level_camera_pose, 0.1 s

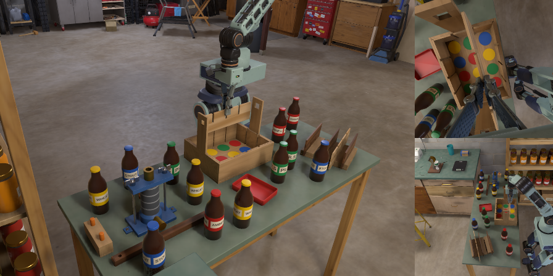R 101 565 1239, 1 100 1, -62 0 79, 5. Base. Camera 779, 2 49 87, 100 -5 0
R525641560501600501438500579005 B500500500

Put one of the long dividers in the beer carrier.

R526649560501600500438500579000
